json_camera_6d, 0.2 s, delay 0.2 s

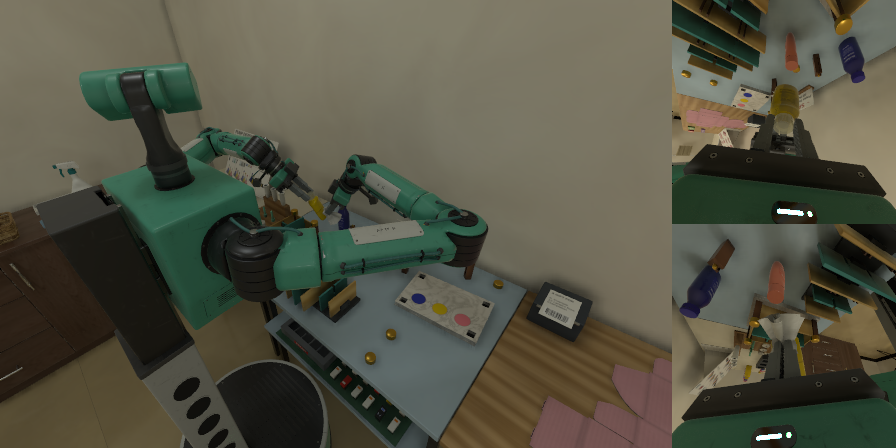R -22 -47 1036, -47 57 68, -22 67 -71, 3. L -94 -99 1009, 72 60 34, 22 -66 71, 28. Base. Camera 772, -6 -82 -56
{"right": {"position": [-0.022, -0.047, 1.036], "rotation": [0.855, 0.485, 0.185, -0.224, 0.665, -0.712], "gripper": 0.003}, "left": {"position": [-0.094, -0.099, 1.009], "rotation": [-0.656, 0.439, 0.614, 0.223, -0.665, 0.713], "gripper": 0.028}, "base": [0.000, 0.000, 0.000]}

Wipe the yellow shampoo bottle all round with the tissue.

{"right": {"position": [-0.034, -0.065, 1.027], "rotation": [0.857, 0.481, 0.185, -0.216, 0.661, -0.719], "gripper": 0.004}, "left": {"position": [-0.095, -0.099, 1.009], "rotation": [-0.638, 0.393, 0.662, 0.276, -0.686, 0.673], "gripper": 0.000}, "base": [0.000, 0.000, 0.000]}
